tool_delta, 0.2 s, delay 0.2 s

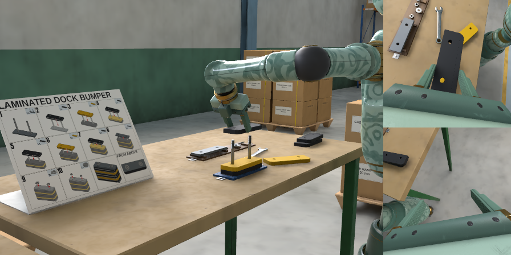R 824 256 2137, -57 82 8, 14 0 99, 110. L 150 255 1457, 33 83 44, 80 0 -60, 54. Base. Camera 403, 0 17 98, 100 0 0

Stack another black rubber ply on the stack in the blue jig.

R500500500 L473512496497502505493 B500500500
